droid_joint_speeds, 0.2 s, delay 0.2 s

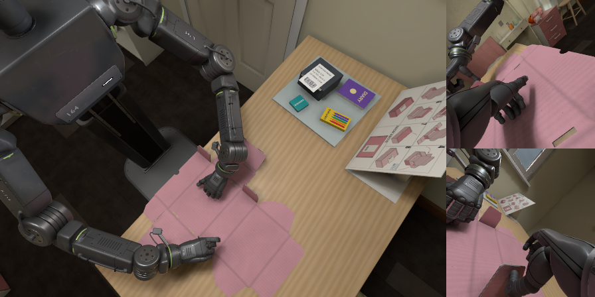R joints 30 26 -41 73 87 -36 -57, 579 -80 850, 23 36 -90, 51 74 43, 29, tips 16 11 90, 13 68 91, 5 37 62, -8 34 55, -18 33 50. L joints 35 30 -61 80 81 -54 -62, 454 62 786, 1 -5 -100, -1 100 -5, 0, tips 56 -75 72, 19 -48 96, 4 -45 97, -10 -45 97, -25 -44 85. Torso joints 793. Base. Camera 656 -3 1669, -30 21 -93, 73 67 -8

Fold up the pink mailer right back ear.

[-0.12, -0.30, 0.04, -0.22, -0.93, 0.16, 0.78, 0.62, 0.000, 0.000, 0.000, 0.000, 0.000, 0.000, 0.000, 0.000, 0.000, 0.000, 0.000, 0.000, 0.000, 0.000, 0.000, 0.00, 0.00, 0.00, 0.00, 0.00, 0.00, 0.00, 1.00, 0.000, 0.000, 0.000, 0.000, 0.000, 0.000, 0.000, 0.000, 0.000, 0.000, 0.000, 0.000, 0.000, 0.000, 0.000, 0.000, 0.000, 0.000, 0.00]
